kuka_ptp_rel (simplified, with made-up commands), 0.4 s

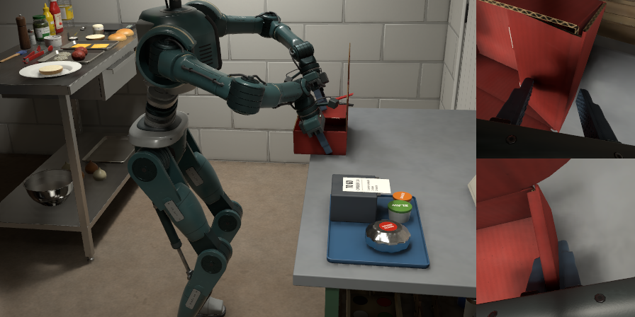R joints 79 37 -99 105 -129 71 -101, 513 -134 21, 45 -2 -90, -3 -100 0, 9. L joints 78 48 -92 111 -114 51 -116, 496 103 72, 39 -40 -83, 16 92 -37, 55. Torso joints 413. Base. Camera 532 -1845 757, -16 90 -41, 99 16 -4

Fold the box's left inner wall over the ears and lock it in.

R: PTP_REL {A1 -0.03, A2 -0.03, A3 -0.02, A4 0.01, A5 -0.05, A6 0.01, A7 0.04}
R: GRIP(0.0)
L: PTP_REL {A1 1.88, A2 -12.77, A3 -6.91, A4 -5.04, A5 -12.37, A6 16.73, A7 14.33}
L: GRIP(49.0)
